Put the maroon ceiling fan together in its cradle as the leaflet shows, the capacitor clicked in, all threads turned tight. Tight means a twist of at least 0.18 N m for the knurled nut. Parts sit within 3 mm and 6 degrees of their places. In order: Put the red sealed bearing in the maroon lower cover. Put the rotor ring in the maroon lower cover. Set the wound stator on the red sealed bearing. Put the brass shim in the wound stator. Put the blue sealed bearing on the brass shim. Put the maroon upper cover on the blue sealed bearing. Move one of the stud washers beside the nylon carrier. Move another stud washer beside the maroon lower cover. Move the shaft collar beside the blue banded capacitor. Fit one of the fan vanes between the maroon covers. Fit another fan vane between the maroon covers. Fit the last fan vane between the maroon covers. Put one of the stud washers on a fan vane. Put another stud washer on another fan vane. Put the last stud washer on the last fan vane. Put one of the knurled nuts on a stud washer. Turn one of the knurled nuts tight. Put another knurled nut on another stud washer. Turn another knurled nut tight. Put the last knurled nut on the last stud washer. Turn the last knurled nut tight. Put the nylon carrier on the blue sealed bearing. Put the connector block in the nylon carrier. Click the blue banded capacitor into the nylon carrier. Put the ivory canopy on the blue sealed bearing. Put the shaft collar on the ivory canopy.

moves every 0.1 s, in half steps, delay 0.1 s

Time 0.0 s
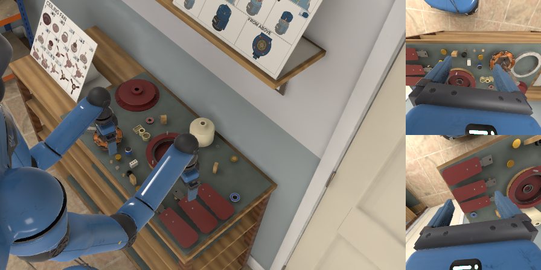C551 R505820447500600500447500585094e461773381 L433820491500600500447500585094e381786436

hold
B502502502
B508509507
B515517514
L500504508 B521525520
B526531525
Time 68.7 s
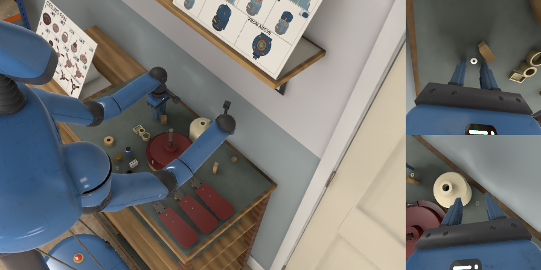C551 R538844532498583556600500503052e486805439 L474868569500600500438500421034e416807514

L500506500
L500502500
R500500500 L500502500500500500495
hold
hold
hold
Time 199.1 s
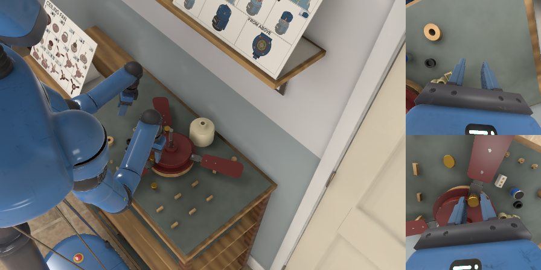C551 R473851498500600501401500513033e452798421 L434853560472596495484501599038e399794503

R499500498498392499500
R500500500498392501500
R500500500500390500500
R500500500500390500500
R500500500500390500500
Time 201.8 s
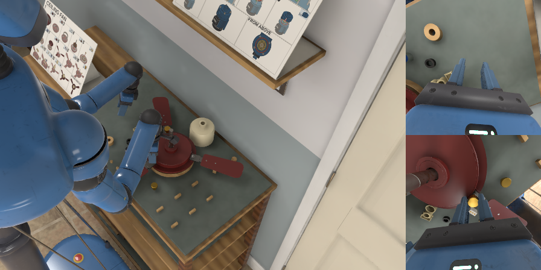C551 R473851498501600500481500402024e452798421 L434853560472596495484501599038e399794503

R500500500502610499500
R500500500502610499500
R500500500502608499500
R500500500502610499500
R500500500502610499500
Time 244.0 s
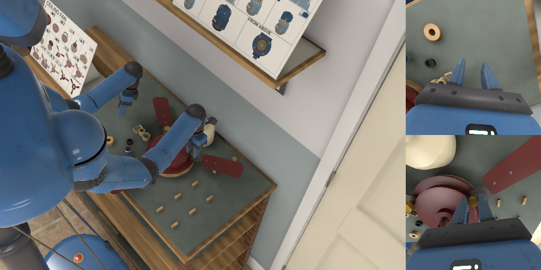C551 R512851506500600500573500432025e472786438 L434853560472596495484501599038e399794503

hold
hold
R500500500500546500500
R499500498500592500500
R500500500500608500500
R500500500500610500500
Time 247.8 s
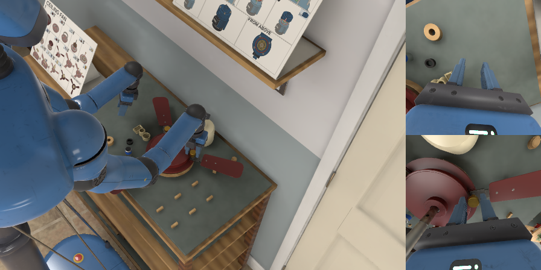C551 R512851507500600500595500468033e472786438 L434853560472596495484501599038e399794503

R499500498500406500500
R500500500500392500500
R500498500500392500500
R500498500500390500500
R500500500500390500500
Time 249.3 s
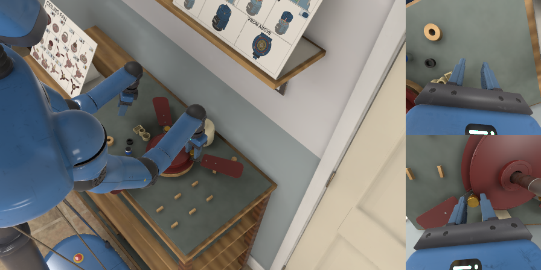C551 R512851507500600500412500548033e472786438 L434853560472596495484501599038e399794503

R499500498499392498500
R500500500499390498500
R500500500500390500500
R500498500500390500500
R500500500500390500500
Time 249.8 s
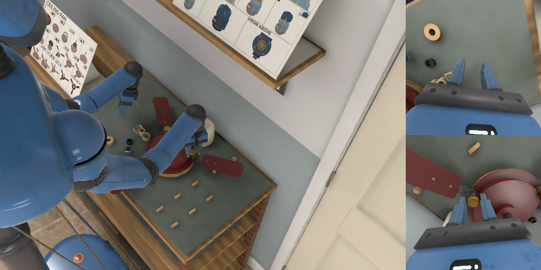C551 R512851506500600500414500448033e472786438 L434853560472596495484501599038e399794503

R500500500500390500500
R500498500500392500500
R499498498500392500500
R500500500500390500500
R500500500499390498500
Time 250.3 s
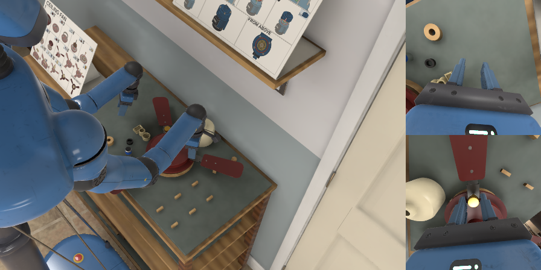C551 R512851506500600500502500400033e472786438 L434853560472596495484501599038e399794503

R500498500500390500500
R499500498500400500467
R500500500502438499500
R498500501500478500500
hold
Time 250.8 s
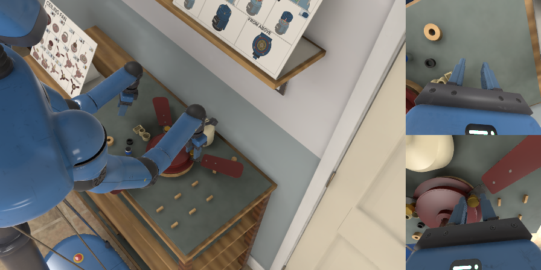C551 R512851506500600500573500432030e472786438 L434853560472596495484501599038e399794503

hold
hold
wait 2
R500498500500546500500
R500500500500592500500
R500500500500608500500
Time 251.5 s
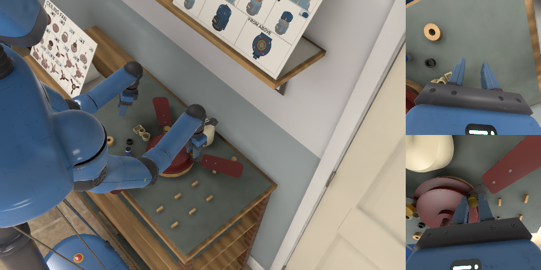C551 R512851506500600500555500416025e472786438 L434853560472596495484501599038e399794503

R500498500500610500500
R500498500500610500500
R500500500500610500500
R500500500500608500500
R500500500500608500500
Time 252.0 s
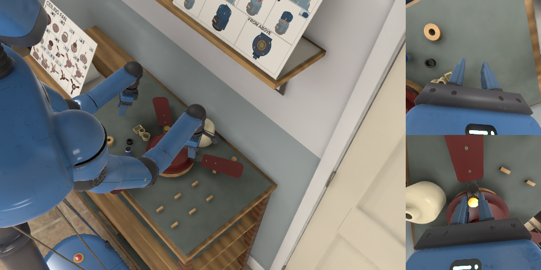C551 R512851506500600500455500411025e472786438 L434853560472596495484501599038e399794503

R500500500500610500500
R500498500500610500500
R500498500500610500500
R500500500500610500500
R500500500500610500500
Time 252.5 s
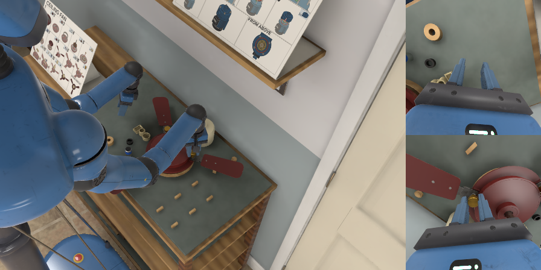C551 R512851506500600500400500494025e472786438 L434853560472596495484501599038e399794503

R500500500500610500500
R500500500500608500500
R500498500500608500500
R500498500500610500500
R500500500500610500500
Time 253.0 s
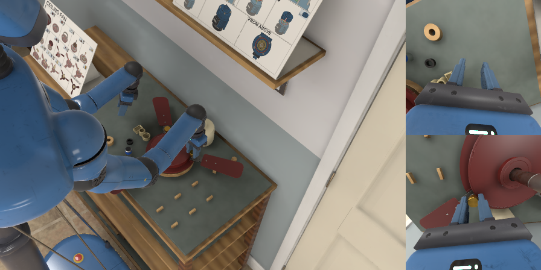C551 R512851506500600500445500583025e472786438 L434853560472596495484501599038e399794503

R500500500500608500500
R500500500500610500500
R500500500500610500500
R500498500500610500500
R500498500500608500500
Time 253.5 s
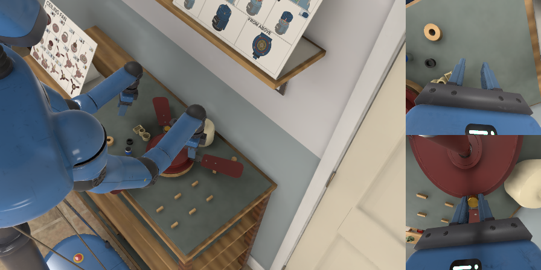C551 R512851506500600500545500589025e472786438 L434853560472596495484501599038e399794503

R500500500500608500500
R500500500500610500500
R500500500500610500500
R500500500500610500500
R500498500500602500510
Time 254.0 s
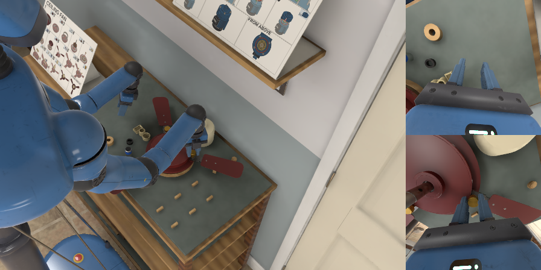C551 R512851506500600500600500506025e472786438 L434853560472596495484501599038e399794503

R500498500500564500508
hold
hold
hold
R499500498
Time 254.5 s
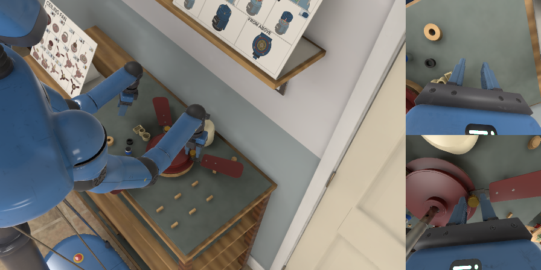C551 R512851506500600500595500468033e472786438 L434853560472596495484501599038e399794503

hold
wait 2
R500500500500458500500
R500500500500414500500
R500500500500400500500
R500500500500400500500
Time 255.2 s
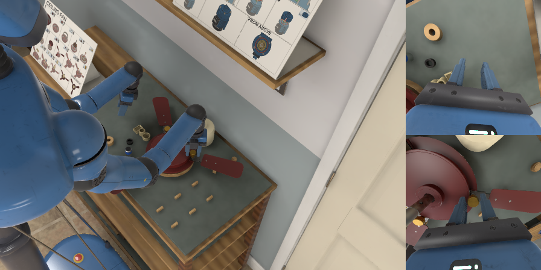C551 R512851506500600500598500519033e472786438 L434853560472596495484501599038e399794503

R498498501500398500500
R498498501500398500500
R499500498500400500500
R499500498500400500500
R500500500500398500500
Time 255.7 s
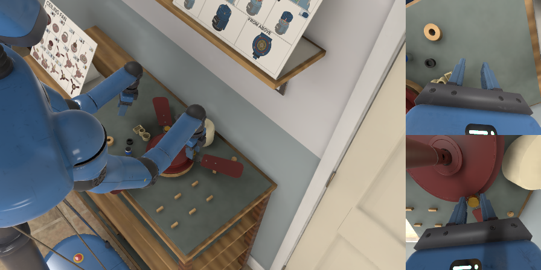C551 R512851506500600500540500592033e472786438 L434853560472596495484501599038e399794503

R500500500500398500500
R500498500500398500500
R500498500500400500500
R500500500500400500500
R499500498500398500500
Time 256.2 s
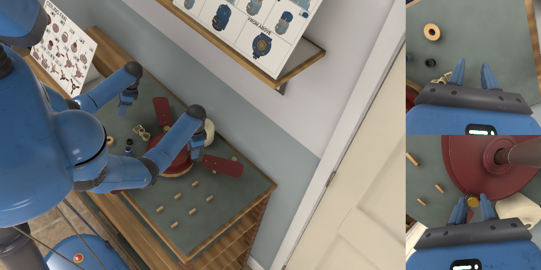C551 R512851507500600500447500585033e472786438 L434853560472596495484501599038e399794503

R499498498500398500500
R500498500500406500467
R500500500500442500500
hold
hold
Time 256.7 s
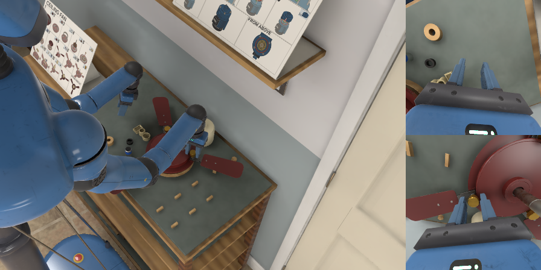C551 R512851506500600500407499536033e472786438 L434853560472596495484501599038e399794503

hold
hold
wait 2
R500500500500542500500
R500500500500586500500
R500500500500600500500
